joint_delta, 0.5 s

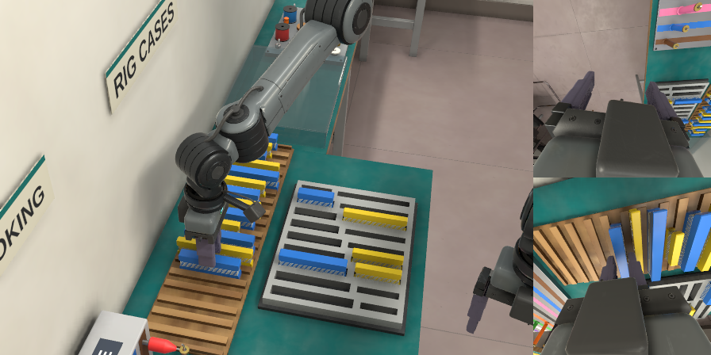R joints -4 -4 10 80 13 -75 51, 378 -298 56, 0 0 -100, -96 -27 0, 24. L joints 3 0 -5 99 -1 -102 6, 448 209 228, 0 0 -100, 0 -100 0, 94. Torso joints 684. Base. Camera 1081 187 953, -67 -36 -65, -48 88 1

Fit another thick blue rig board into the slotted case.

R511497510463493529499500 B500500500
